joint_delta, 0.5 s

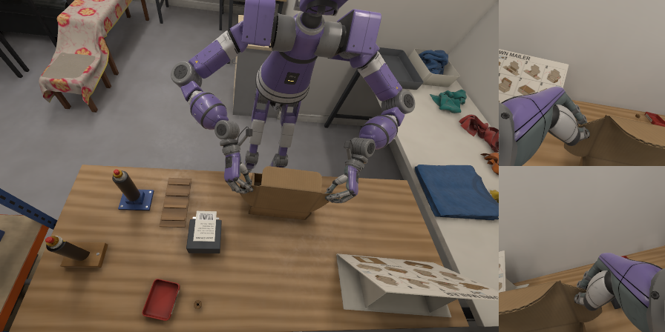R joints 48 56 -49 110 19 -35 101, 551 -164 198, 36 65 -67, 92 -38 13, 0, tips 15 38 124, 22 50 126, 5 51 124, -12 52 122. L joints 59 54 -61 107 20 -32 103, 562 131 199, 31 -67 -67, -94 -31 -12, 0, tips 15 -37 124, 21 -49 125, 2 -49 125, -13 -49 121. Torso joints 494. Base. Camera 924 -242 937, -53 9 -84, -3 99 12

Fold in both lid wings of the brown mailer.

R367364591594217237684501t503527488i497483492m500495497r500495498 L346388614599227221694500t503473488i498514493m503508495r502504499 B500500500
